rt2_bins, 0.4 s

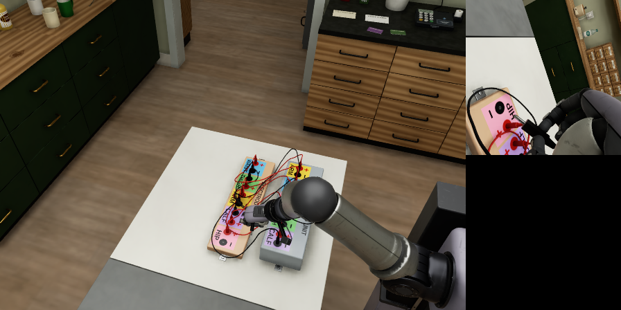R -102 -554 159, -29 -13 -95, 19 -98 8, 0, tips 15 29 90, 16 47 91, 6 37 53, -8 36 47. Base. Camera 630 -377 1185, -68 -23 -69, -32 95 1

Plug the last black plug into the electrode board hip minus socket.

0 127 97 122 121 183 137 255 128 128 128 128 128 128 128 128 128 128 128 128 128 128 128
